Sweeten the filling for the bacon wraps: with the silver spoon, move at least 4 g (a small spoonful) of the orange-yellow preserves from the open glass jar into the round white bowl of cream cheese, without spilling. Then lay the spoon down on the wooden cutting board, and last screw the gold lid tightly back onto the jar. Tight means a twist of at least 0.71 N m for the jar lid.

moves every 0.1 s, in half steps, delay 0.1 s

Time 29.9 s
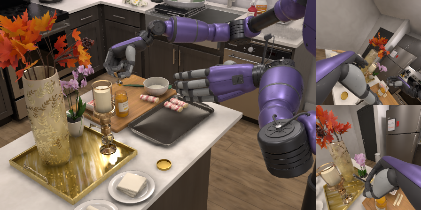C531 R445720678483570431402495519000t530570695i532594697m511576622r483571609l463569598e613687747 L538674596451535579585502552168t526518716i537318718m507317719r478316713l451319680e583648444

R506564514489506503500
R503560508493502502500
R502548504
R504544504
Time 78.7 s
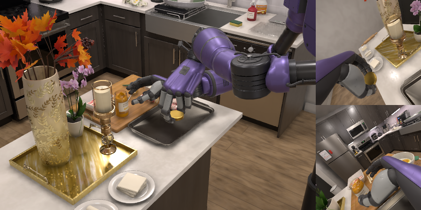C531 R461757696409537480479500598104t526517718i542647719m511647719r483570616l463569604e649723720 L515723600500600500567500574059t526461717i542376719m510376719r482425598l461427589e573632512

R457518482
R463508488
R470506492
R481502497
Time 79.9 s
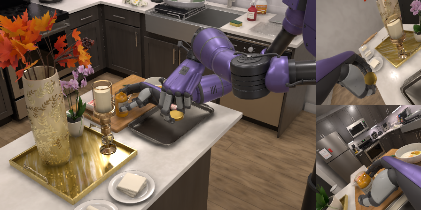C531 R447763692409537481480500598102t526518718i542646719m511646719r483570616l463569604e636725709 L515723600500600500567500574059t526461717i542376719m510376719r482425598l461427589e573632512

Rt500504500i500495500m500495500
Rt500504500i500495500m500495500
Rt500504500i500495500m500495500
Rt500504500i500495500m500495500
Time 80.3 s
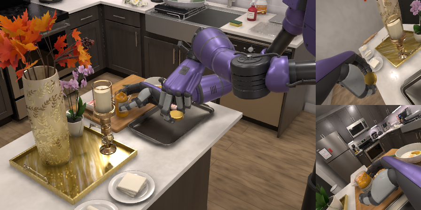C531 R446763692409537481479500598087t527525718i542638719m511638719r483570616l463569604e636725709 L515723600500600500567500574059t526461717i542376719m510376719r482425598l461427589e573632512

Rt500504500i500495500m500495500
Rt500504500i500495500m500495500 Lt503476495r500499499
Rt499504500i500495500m500495500
Rt499504500i500495500m500495500
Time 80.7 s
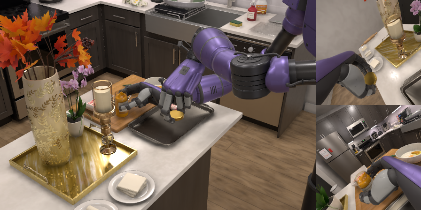C531 R446763692409537481479500598076t527529718i542632719m511632719r483570616l463569604e636725709 L515723600500600500567500574059t527461717i542376719m510376719r483425598l461427589e573632512

Rt500504500i500495500m500495500
Rt500504500i500495500m500495500
Rt500499500i500495500m500501500
Rt500499500i500495500m500501500
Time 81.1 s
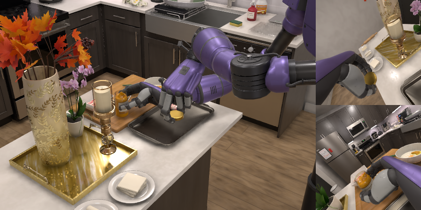C531 R446763692409537481479500598068t526532718i542626719m511627719r483570616l463569604e636725709 L515723600500600500567500574059t527461717i542376719m510376719r483425598l461427589e573632512

Rt500505499i499499499m500497499
Rt501515498i499495499m500492498r500501496l500500497
Rt502524496i498490498m500488497r500500495l501501495
Rt502525496i499488498m500488497r500500495
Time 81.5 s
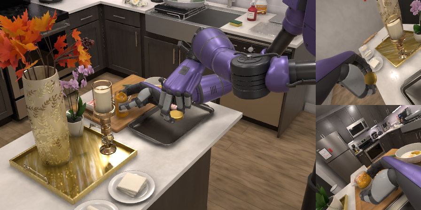C531 R446763692409537481479500598065t526534717i541624719m511626719r483570613l463569602e636725709 L515723600500600500567500574059t527461717i542376719m510376719r483425598l461427589e573632512

Rt502525496i499488498m499487497r500500495l501501496
Rr500501495l501501496
Rr500501495l501501496
Rt502526495r500501495l500501496
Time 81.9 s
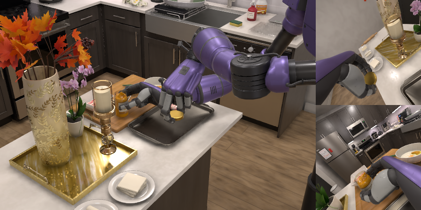C531 R446763692409537481479500598064t526534718i542623719m511625719r483571608l463570597e636725709 L515723600500600500567500574059t527461717i542376719m510376719r483425598l461427589e573632512

Rr499501495l500501496
hold
Rr499501496l500501496
hold
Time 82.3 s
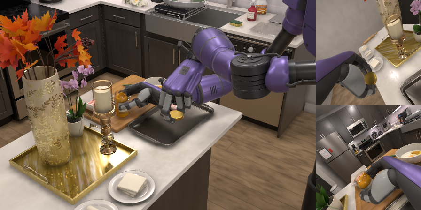C531 R446763692409537481479500598064t526534718i542623719m511625719r483571602l462572592e636725709 L515723600500600500567500574059t527461717i542376719m510376719r483425598l461427589e573632512

Rt501526495r500502498l500501497
Rr500503499l500501499
hold
Rr499502499
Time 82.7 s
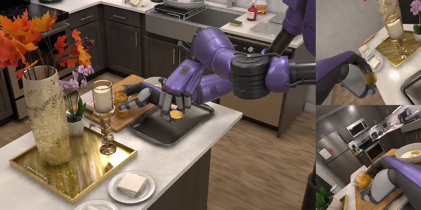C531 R446763692409537481479500598064t526534718i542623719m511625719r483574599l461573589e636725709 L515723600500600500567500574059t527461717i542376719m510376719r483425598l461427589e573632512

R501492501
R503472500
R506450497
R513432485501496501500e479490511
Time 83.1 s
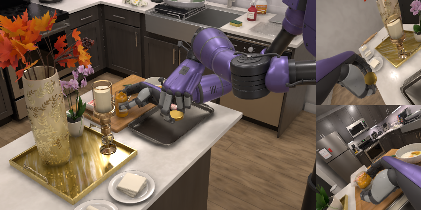C531 R446762692409537481480500598064t524534717i541623719m510626720r482575598l461573589e636725710 L515723600500600500567500574059t527461717i542376719m510376719r483425598l461427589e573632512

R528432466501494501500
R547456442500490500500t505525496m500487496r500501499 Lt501476495i498512497
R560482422499488501500
R565498416499486504500
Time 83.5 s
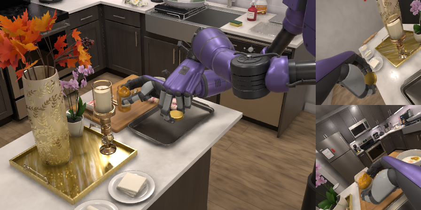C531 R454751683411539477475500597064t524534717i541623719m511626720r482575598l461573589e642724714 L515723600500600499567500575059t527461717i541376719m510376719r483425598l461427589e573632512

R566496414500486506500
R565496416500486503500
R568496413500486503500
R566496414499486504500e515508489
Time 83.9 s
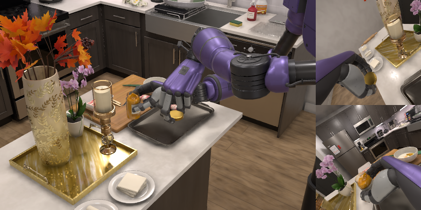C531 R468752664413539470467500594064t524534717i541623719m511626720r482575598l461573589e652727712 L515723600500600499567500575059t527461717i541376719m510376719r483425598l461427589e573632513

R568496413499484501500e514506491
R566496414499484501500e512506487
R566496414499484501500t505525496
R566498414499484501500
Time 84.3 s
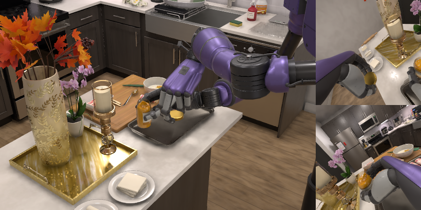C531 R482752646416539462459499591064t524534717i541623719m511626720r482575598l461573589e660729711 L515723600500600499567500575059t527461717i541376719m510376719r483425598l461427589e573632512

R568496413499484501500
R568496413499484501500
R568496413499484501500
R566498414497484500500
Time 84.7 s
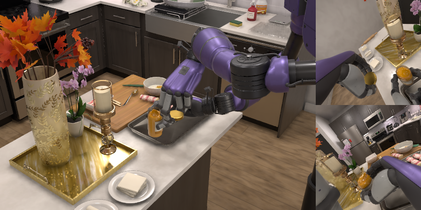C531 R496753627420539454450499587064t525534718i541623719m511626720r482575598l461573589e667730708 L515723600500600499567500575059t527461717i541376719m510376719r483425598l461427589e573632512

R566498414497486500500 L504504501
R566498414499486501500 L504520501
R564506420499484501500 L503536500
R551526438499488501500 L504542498e510548504
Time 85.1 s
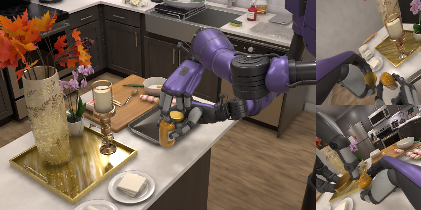C531 R510754609424539447443499582064t525534718i541623719m511626720r482575598l461573589e673732703 L515726600501600499567500575059t527461717i541376719m510376719r483425598l461427589e574635513

R533544460497490500500 L504544498e513558504
R519556479 L503546500
R507552495 L503544500
R503538503t505526496 L506542503501500501500
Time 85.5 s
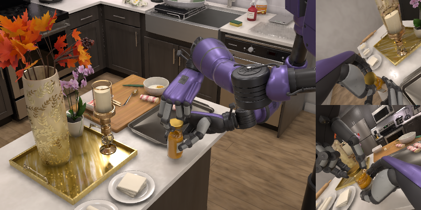C531 R515762601427538444439499579064t525534718i541623719m511626720r482575598l461573589e676732701 L515735600501600499567500575059t527461717i541376719m510376719r483425598l461427589e576643513

R503520503 L504536501e512538505
R504506501501500499500 L504518498t500476495i499512498m500512496e509528502
hold
hold
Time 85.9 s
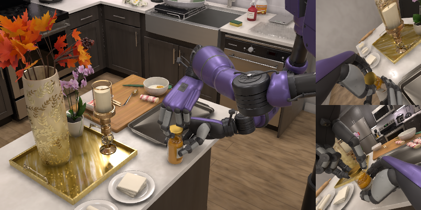C531 R515769601427538443438499579064t527534718i542623720m511626719r482575598l461573589e676733701 L515743600501600500567500575059t526461717i541376719m510376719r483425598l461427589e577649514

hold
hold
hold
hold
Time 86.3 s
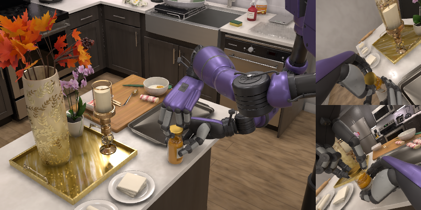C531 R515769601427538443438500579064t527534718i542623719m511626719r482575598l461573589e676733701 L515743600500600500567500574059t526461717i542376719m510376719r483425598l461427589e577649513

L503498500
hold
Rt502525495
hold
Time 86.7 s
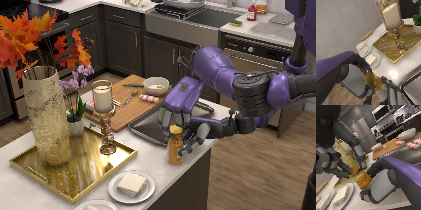C531 R516769601427538443438499579064t527534718i542623719m511626719r482575598l461573589e676733701 L515743600500600500567500575059t526461717i542376719m510376719r483425598l461427589e577649513

Lt502477495
L501502499506500497500
L498508493510500492500
L495514488515500489500
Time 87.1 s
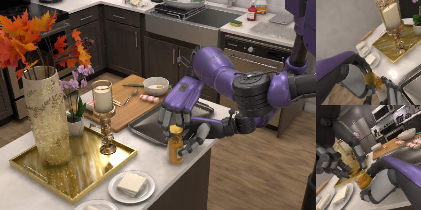C531 R516769601427538443438500579064t527534718i542623719m511626719r482575598l461573589e676733701 L515743600502600502567497574059t526461717i542377719m510376719r483425598l461427589e577650511

L494518489518500486500
L497522489515500489500
L500522494511500494500
L503518500
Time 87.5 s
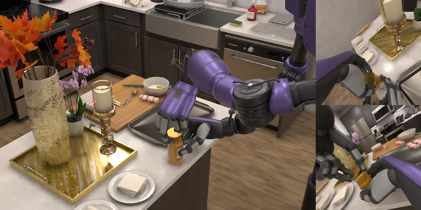C531 R516769601427538443438499579064t527534718i542623719m511626719r482575598l461573589e676733701 L514747598510599511566485574059t526461717i542377719m510376719r483425598l461427589e577652505

L506512503
L507506507
L509502508
L510500509500500500500
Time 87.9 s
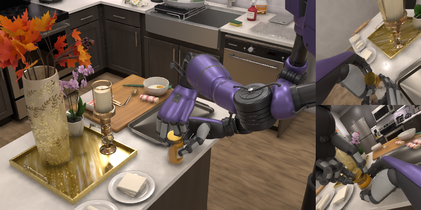C531 R516769601427538443438500579064t527534718i542623719m511626719r482575598l461573589e676733701 L514751599511598514566482573059t526461717i542377719m510376719r483425598l461427589e578655504

L510498509t503476495
L509498508499500501500
L509500508496500504500
Rt501525495 L510502507492500506500
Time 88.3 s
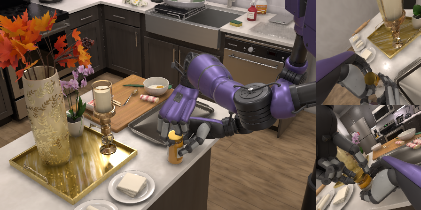C531 R516768601427538443438500579064t527534718i542623719m511626719r482575598l461573589e676732701 L515751600510599513566484573058t526461717i542376719m510376719r483425598l461427589e578655506

L510502507489500509500
L510502507488500511500
L507500507488500511500
L506500503489500509500e512514535
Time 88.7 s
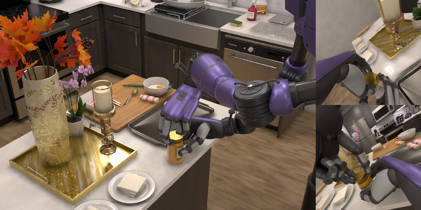C531 R515768601427538443438500579064t527535718i542623719m511626719r482575598l461573589e676733701 L516751600504600506567493574058t527461717i542376719m510376719r483425598l461427589e579655510

L503500500
L501502499497500503500e509518514
hold
hold
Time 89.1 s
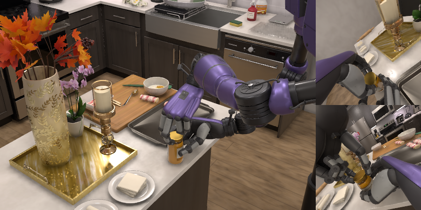C531 R515769601427538443438500579064t527534718i542623720m511626719r482575598l461573589e676733701 L515752600500600501567500574059t527461717i542376719m510376719r483425598l461427589e581658514

L504498501
hold
L503498500500510500500
L503500500499526499500e503518473
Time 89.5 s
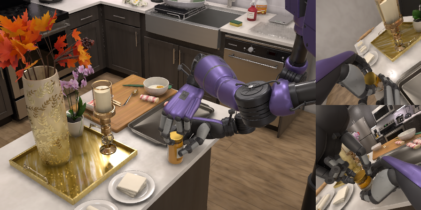C531 R515769601427538443438500579064t527534718i542623719m511626719r482575598l461573589e676733701 L515752600500600501567500574058t527461717i542376719m510376719r483425598l461427589e580658513

L503500500499536499500
Rt500525496 L504500498500538500500e500520449
L504500498501538501500e506528443
L504500501503538500500
